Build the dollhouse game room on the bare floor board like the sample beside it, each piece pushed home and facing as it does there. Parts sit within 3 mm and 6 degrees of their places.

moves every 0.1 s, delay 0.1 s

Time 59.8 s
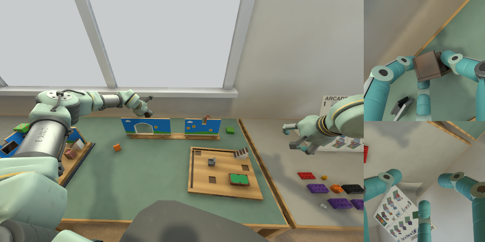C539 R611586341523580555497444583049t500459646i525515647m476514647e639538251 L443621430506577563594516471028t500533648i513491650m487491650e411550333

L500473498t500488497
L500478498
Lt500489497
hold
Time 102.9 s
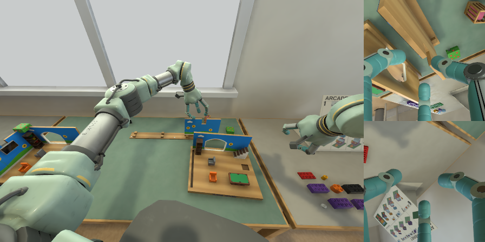C539 R611586341523580555497444583049t500459646i525515647m476514647e638537250 L525598395538593499503500600045t500519647i531482647m469482647e456548342

L506526498
L507532499
L508535498
L508534498
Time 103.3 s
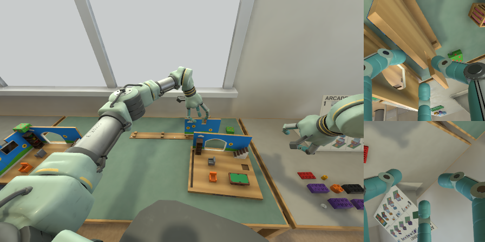C539 R611586341523580555497444583049t500459646i525515647m476514647e638537250 L527606396538593499503500600044t500519647i531482647m469482647e458552342

L508531498
L506527498
L505522498
L504517498
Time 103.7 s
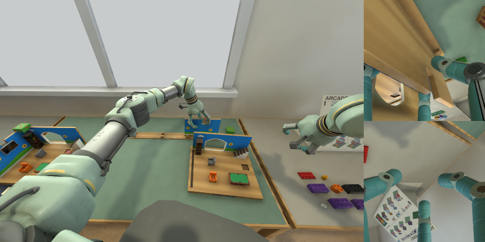C539 R611586341523580555497444583049t500459646i525515647m476514647e638537250 L529616395538593499503500600044t500519647i531482647m469482647e461558341

L502511498
hold
hold
hold
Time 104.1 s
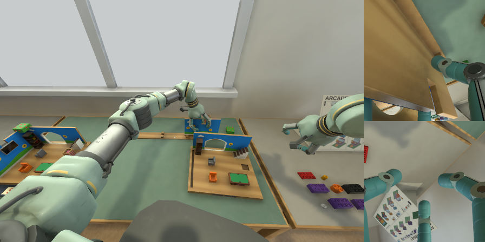C539 R611586341523580555497444583049t500459646i525515647m476514647e638537250 L531620395538593499503500600044t500519647i531482647m469482647e463561341

hold
Lt500484496i492505501m508505501
hold
Lt500484496i492505501m509505501
Lt500487495i490506499m510506499
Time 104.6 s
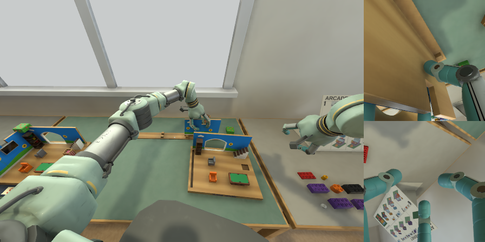C539 R611586341523580555497444583049t500459646i525515647m476514647e638537250 L531620395538593499503500600028t500507644i526485648m474485648e463561341

Lt500484492i490507498m510508498
Lt500483491i490508498m509509497
Li494509498m506509497
Li496509499m505510498
Li498509498m504510498
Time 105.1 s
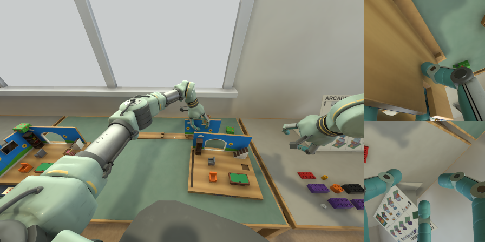C539 R611586341523580555497444583049t500459646i525515647m476514647e638537250 L531620395538593499503499600022t500503645i521484649m478483649e463561341

Lm503510498
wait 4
L499499497
hold
hold
hold
L499492498499500500500
L499484498
